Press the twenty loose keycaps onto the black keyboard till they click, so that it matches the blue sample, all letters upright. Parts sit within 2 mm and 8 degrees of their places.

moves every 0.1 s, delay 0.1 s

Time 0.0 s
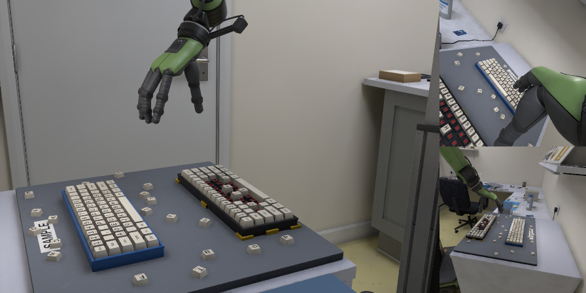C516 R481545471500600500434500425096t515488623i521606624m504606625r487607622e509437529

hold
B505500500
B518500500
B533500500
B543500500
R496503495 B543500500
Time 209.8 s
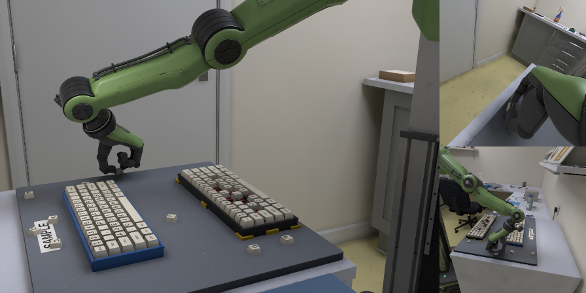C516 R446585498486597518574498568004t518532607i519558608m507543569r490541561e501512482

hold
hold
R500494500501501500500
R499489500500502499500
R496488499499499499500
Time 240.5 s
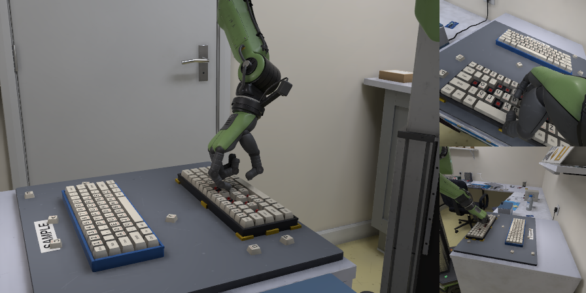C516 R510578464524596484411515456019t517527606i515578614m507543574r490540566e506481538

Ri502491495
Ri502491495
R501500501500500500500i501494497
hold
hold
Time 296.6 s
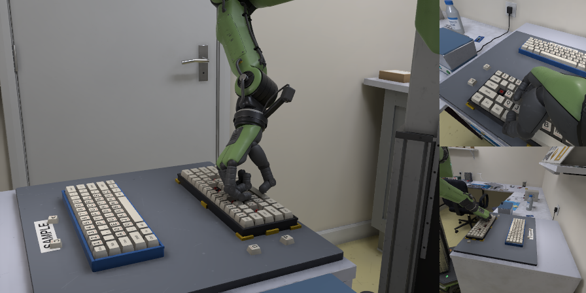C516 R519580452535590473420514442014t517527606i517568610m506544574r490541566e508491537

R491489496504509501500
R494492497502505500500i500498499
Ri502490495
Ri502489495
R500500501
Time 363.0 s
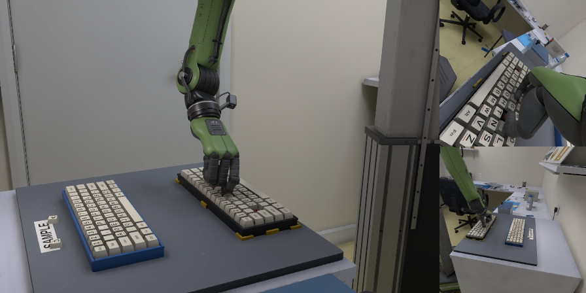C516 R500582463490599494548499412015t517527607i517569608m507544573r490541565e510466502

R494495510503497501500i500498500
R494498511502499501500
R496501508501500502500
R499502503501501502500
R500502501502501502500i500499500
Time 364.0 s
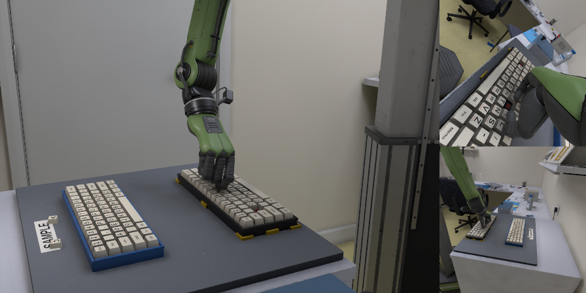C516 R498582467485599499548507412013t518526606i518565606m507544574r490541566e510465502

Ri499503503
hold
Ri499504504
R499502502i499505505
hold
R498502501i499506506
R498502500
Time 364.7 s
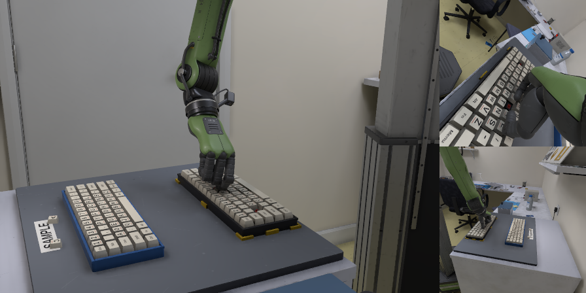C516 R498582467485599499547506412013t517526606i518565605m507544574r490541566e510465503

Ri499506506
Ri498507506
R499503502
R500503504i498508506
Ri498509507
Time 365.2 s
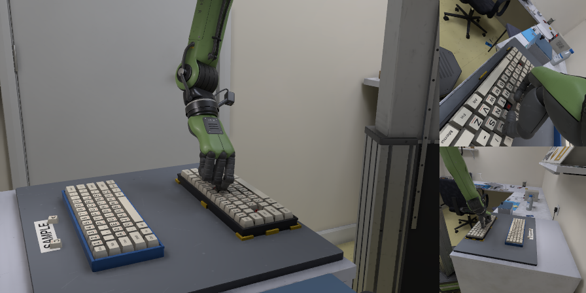C516 R498582467485599498547506412013t517526606i518565606m507544574r490541566e510465503

R500502503501500501500
R499499502501498500500i498509507
R499495500500496498500i498509507
R501491495498497495500
R503489491497498493500
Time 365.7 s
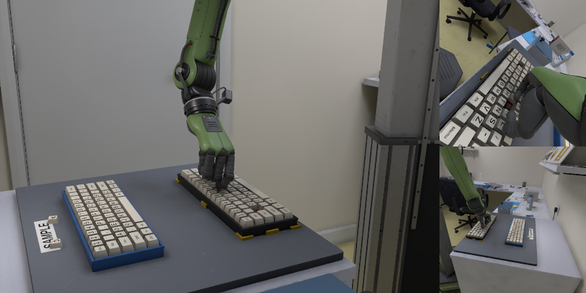C516 R498580467490599496550502414017t517526606i516573613m507544574r490541566e508464502

R503492493498499495500i501498497
Ri502494495
Ri501494495
hold
R499499500
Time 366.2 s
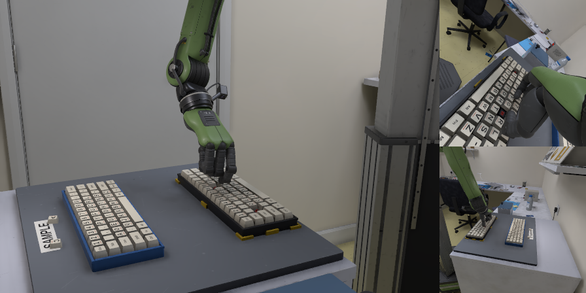C516 R499578465495600494551498414015t518526606i517568608m507544574r490541566e508463501

R492494497500499498500
R483486494499498496500
R474479491499497494500
R468473489499496493500
R466468488500496493500
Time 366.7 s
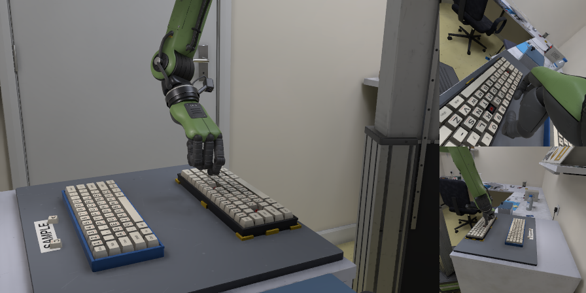C516 R491571462502600493554493416014t518526606i517568608m507544574r490541566e502460493

R466464488501496493500
R467462489502496494500
R468461489502496495500
R471462490502497495500
R474464491502497496500
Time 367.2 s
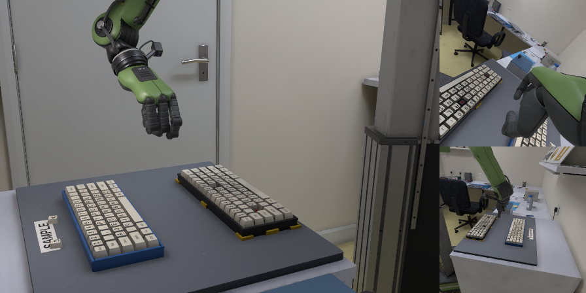C516 R473551456514599496559489420014t518526606i517568608m507544574r490541566e496454480

R479469492
R485476494501499498500
R493487497
hold
hold
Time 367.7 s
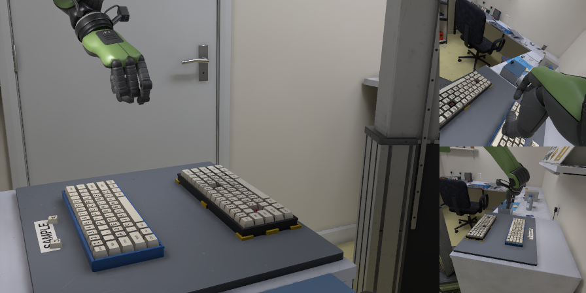C516 R465539453518598499561488421014t518526606i517568608m507544574r490541566e494452475

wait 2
R500501500
R500505500e500505500
R500512500e500513499
R500518500e500519499
R500523500e500521500
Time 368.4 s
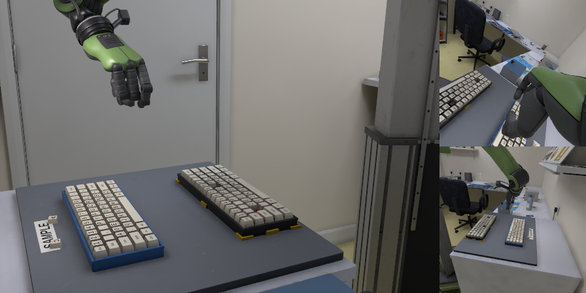C516 R465543453518598499561488421014t518526606i517568608m507544574r490541566e494456475

R500528500e500522501
R500527500e500523501
R499525500e500522500
R499523500e500522500
R499523500500499499500e500522500
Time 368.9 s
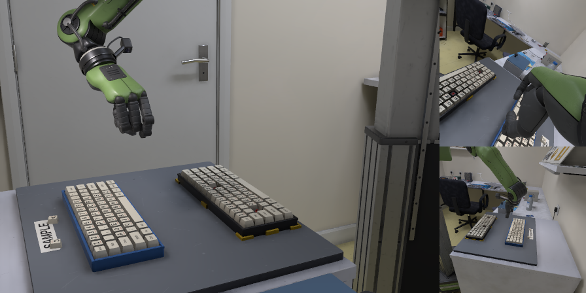C516 R465556453516599499560489421014t518526606i517568608m507544574r490541566e494469475

R499523500e500522500
R499523500e500522500
R499523500e500522500
R499524500e500522500
R499523500e500522500
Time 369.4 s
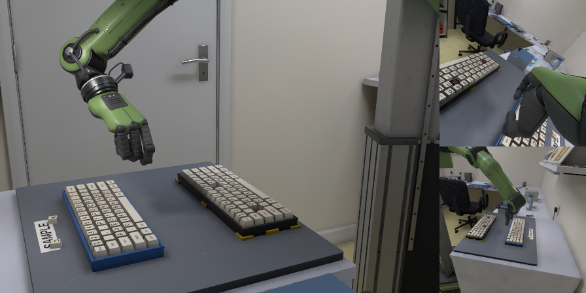C516 R465569453516599499561489421014t518526606i517568608m507544574r490541566e494481475

R499522500e500522500
R499520500e500522499
R499515500e500519499
R500508500e500510499
hold
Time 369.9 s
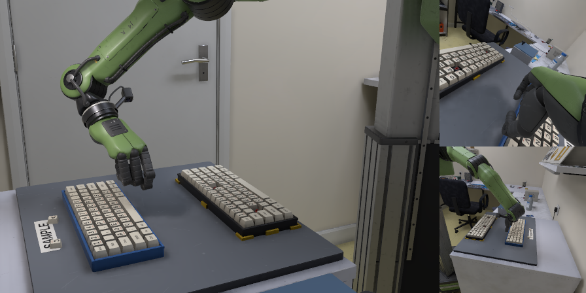C516 R465579453517598499561488421014t518526606i517568608m507544574r490541566e494492475

hold
hold
hold
R500500500
R495498498500502501500
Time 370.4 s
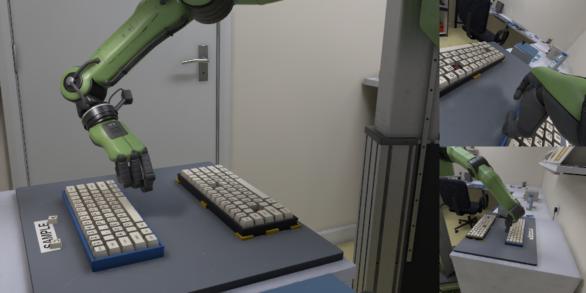C516 R465579453517598499561488422014t518526606i517568608m507544574r490541566e494491475

R485496494501504504500
R475494491501507507500
R468493488501511509500
R465494487500513510500
R465496488499514511500
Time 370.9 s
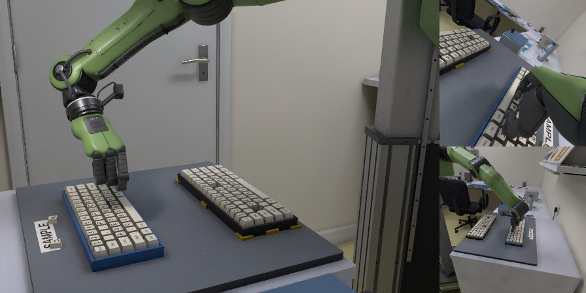C516 R451576448505600499549496413014t518526606i517568608m507544574r490541566e494492472

R466499490498514512500
R468503491497514512500
R471506492496514511500
R474508492496514511500
R478509494496512509500
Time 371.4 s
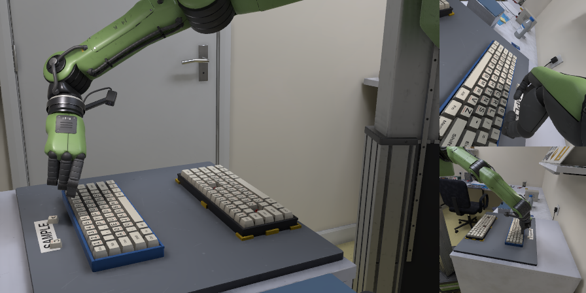C516 R433578442482598494522499403014t518526606i517568608m507544574r490541566e495496472

R484508496497509508500
R490506497498506505500
hold
R499500500
hold
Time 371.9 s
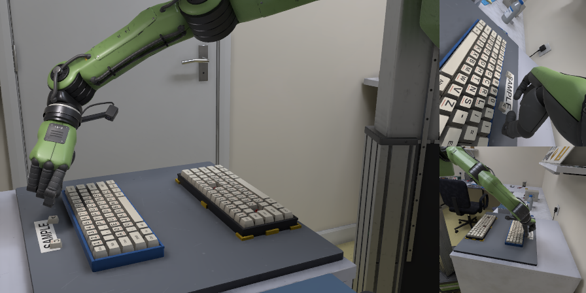C516 R429580441476597494515497401014t518526606i517568608m507544574r490541566e496499472

hold
R499508495500502502500
R499516492501504504500
R500518493501504505500
R500516497501503505500
R500509499
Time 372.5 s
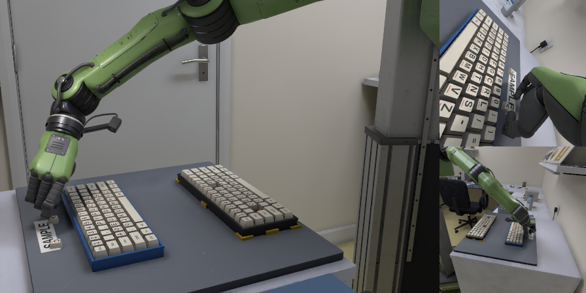C516 R428586439470595496511499401014t518526606i517568608m507544574r490541566e497501473

R500503500
hold
hold
Rt500502500i501496500
Ri501495500
Rt500503500i501495500
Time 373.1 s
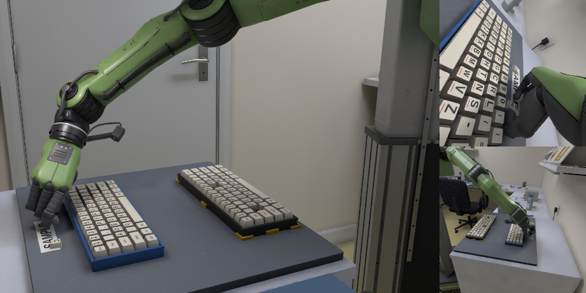C516 R428587439468595496510499400012t518527606i518565608m507544574r490541566e497501474

Rt500503500i500495500
Rt500503500i500495500
Rt500503500i500495500
Rt500503500i501495500
Ri500499500
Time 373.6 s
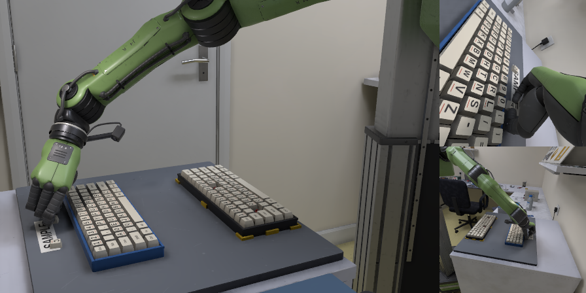C516 R428587439468595496510499400004t517532606i518558608m507544574r490541566e497501474

R500500500t500500499i500499499m500500499r500500499
Rm500500498r500500498
Rt500501499i500497499
Rm500500498r500500498
hold
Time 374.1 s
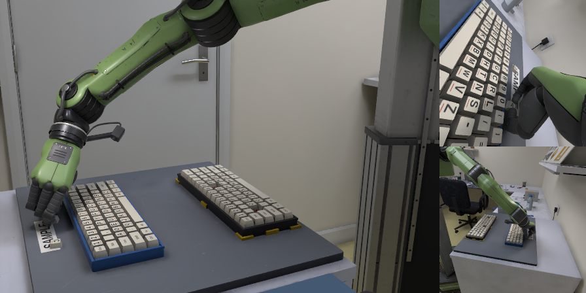C516 R428587439468595496510499400004t517532606i518558608m507544572r490541564e497501474

hold
R500499500500499500500t500502499i501497498m500500499
R500497500m500500498r500500499
R500495499501498500500i501496498
R500494499501498499500r500501498
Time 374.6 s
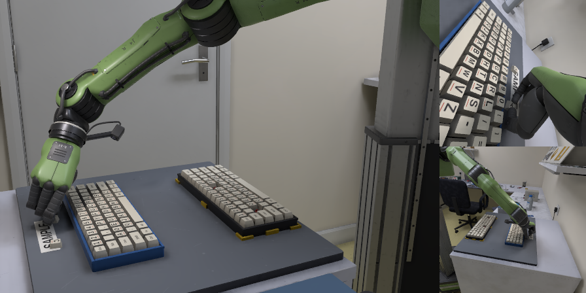C516 R428587439469595496511499401003t518533607i519558608m507544570r490541562e496500473

R501494500501497499500
R501494501501497499500
R500496500
R500498500
hold
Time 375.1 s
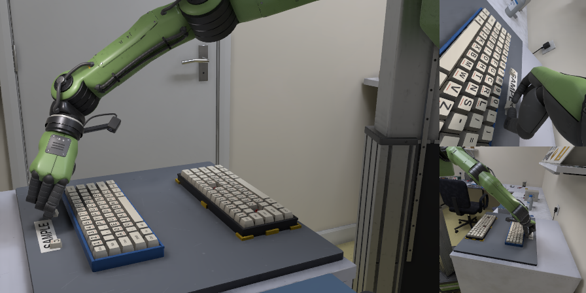C516 R428584439470595496515501401003t518533607i519558608m507544569r490542561e496499473

hold
R500495500501498500500
R500491498502497499500
R498488491503498499500
R496489484503499500500
R495492480503502502500
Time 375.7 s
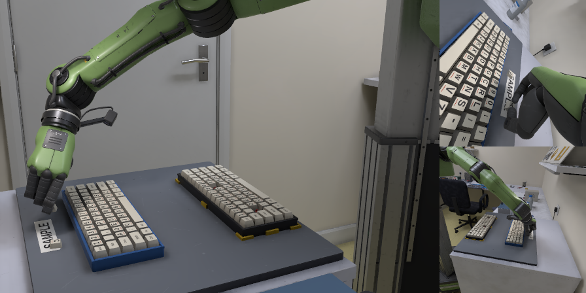C516 R427580436471596498518504402003t518533607i519558608m507544569r490542561e494495470

R495497478502505503500
R496499478501506503500
R496499478500505503500
R496499479500505504500
R497499479500506504500
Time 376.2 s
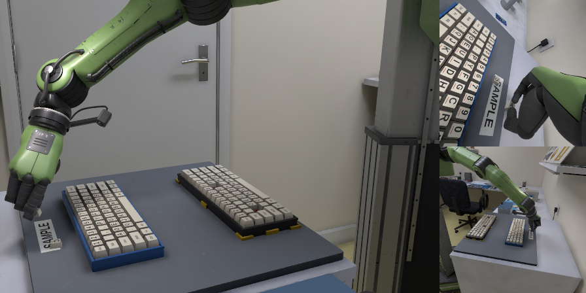C516 R425579425466594503509507401003t518533607i519558608m507544569r490542561e493491465

R498499481500506504500
R499499482500505504500
R500499482499505504500
R501499482499506504500
R502499482499506504500
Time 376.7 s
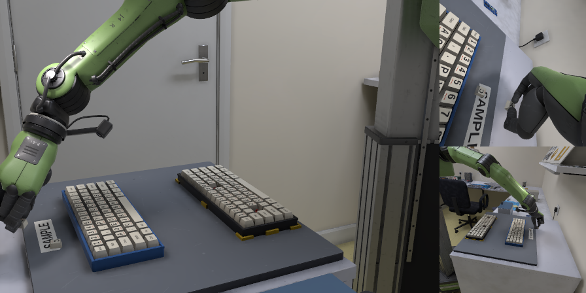C516 R424578415460592507498507400003t518533607i519558608m507544569r490542561e492488461

R502499484499505504500
R503499485499505504500
R503499485499505504500
R504499486499505504500
R505499487498505504500
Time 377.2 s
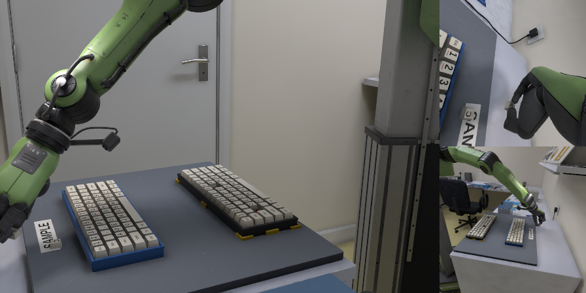C516 R425578406454588510488505401003t518533607i519558608m507544569r490542561e492485458

R506500488498505504500
R507500489498505503500
R507500490499505503500
R508499490499505504500
R509500491498504504500
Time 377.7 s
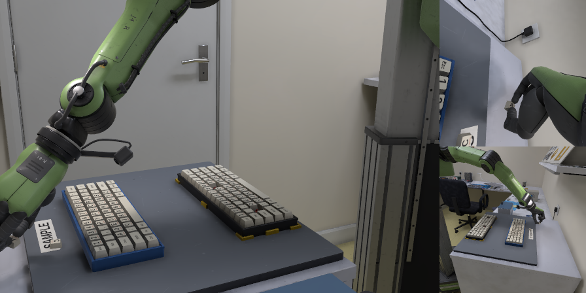C516 R428578400450586512478501402003t518533607i519558608m507544569r490542561e492484456

R510499492498504503500
R511499494498505503500
R511499494498505503500
R512500495498504503500
R513500495498504503500
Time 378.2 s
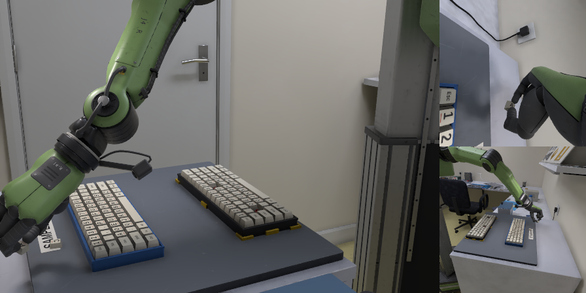C516 R433577397446583514470496405003t518533607i519558608m507544569r490542561e492483456

R514500497498505503500
R514499498498505502500
R515500498498505502500
R516500499498505502500
R517500501498505502500
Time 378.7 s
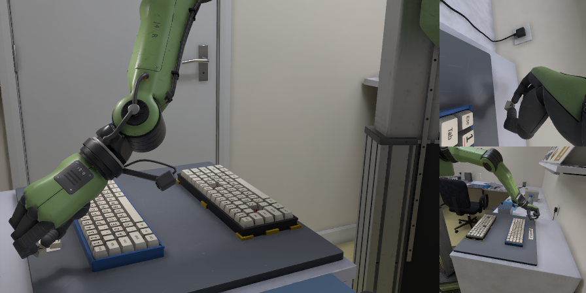C516 R441577395443581515461490408003t518533607i519558608m507544569r490542561e492483455

R517500502498505502500
R518500503498505502500
R519500503498505501500e500499499
R520500505498505501500e500495494
R521500506498505501500e500497496
